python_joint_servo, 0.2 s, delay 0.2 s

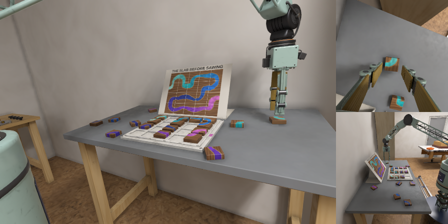R joints 32 58 70 1 52 45, 855 -509 889, -1 1 -100, -97 -23 0, 66. Torso joints 155. Base. Camera 20 -489 1102, 82 52 -25, 51 -86 -11
arm.servo_j([0.555, 1.021, 1.220, 0.010, 0.915, 0.779])
arm.gripper.move(0.066)
torso.move(0.155)
base.move(0.000, 0.000, 0.000)

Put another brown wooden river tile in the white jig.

arm.servo_j([0.555, 1.025, 1.223, -0.001, 0.892, 0.782])
